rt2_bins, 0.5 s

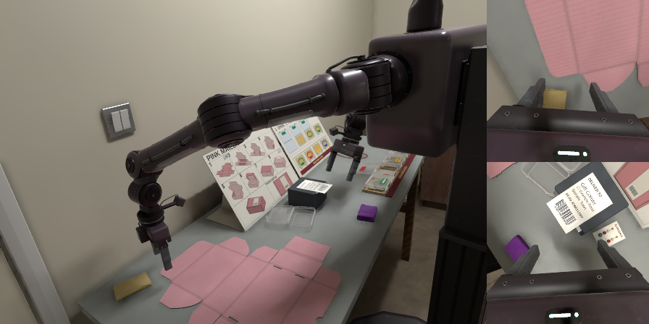R 339 -85 115, 11 41 -91, 96 -27 0, 102. L 461 599 73, 0 0 -100, -99 11 0, 78. Base. Camera -259 827 605, 74 -57 -36, -64 -76 -11

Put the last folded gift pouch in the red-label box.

0 128 128 128 128 128 128 18 128 128 128 128 128 128 75 135 162 121
